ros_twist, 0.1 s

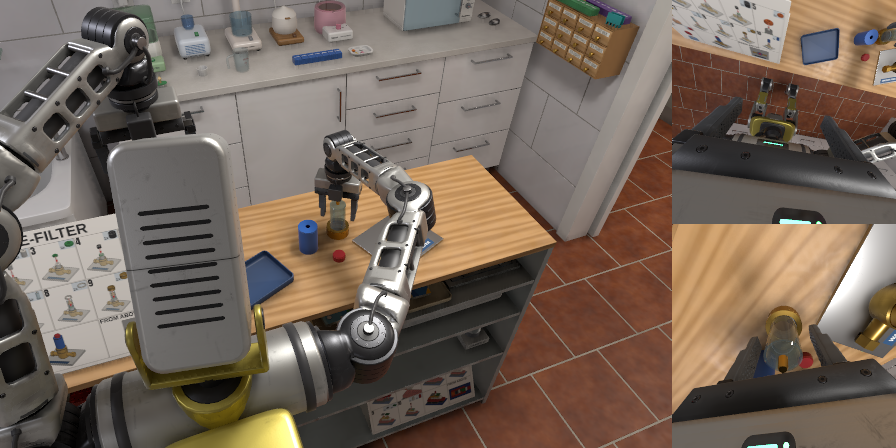R 563 -374 69, 0 0 -100, -55 -83 0, 68. L 341 13 464, 0 0 -100, 0 -100 0, 110. Base. Camera -332 -29 931, 68 -26 -68, -35 -94 1

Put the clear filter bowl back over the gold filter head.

right_twist: {linear: {x: 0.000, y: -0.001, z: 0.006}, angular: {x: 0.00, y: 0.00, z: 0.00}}
right_gripper: {position: 0.037}
left_twist: {linear: {x: 0.000, y: 0.000, z: 0.000}, angular: {x: 0.00, y: 0.00, z: 0.00}}
left_gripper: {position: 0.110}
cmd_vel: {linear: {x: 0.000, y: 0.000}, angular: {z: 0.00}}
